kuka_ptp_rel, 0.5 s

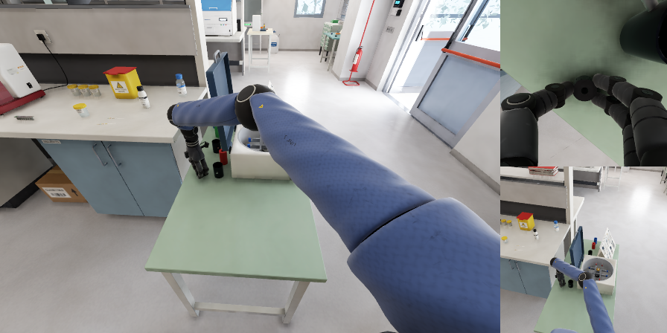R joints 92 -7 -125 44 -66 26 -64, 974 99 24, 0 -1 -100, -86 -51 0, 25, tips 0 -25 176, 15 22 178, -15 23 178. Torso joints 633. Base. Head -11 40. Camera 142 -18 738, 75 -15 -65, -19 -98 0

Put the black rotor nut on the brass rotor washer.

PTP_REL {A1 1.96, A2 0.60, A3 0.87, A4 1.59, A5 -1.26, A6 0.39, A7 0.17}
GRIP(10.1)
SET_index({index_x 0.0, index_y -1.1, index_z -0.1})
SET_middle({middle_x 0.0, middle_y -1.3, middle_z -0.7})
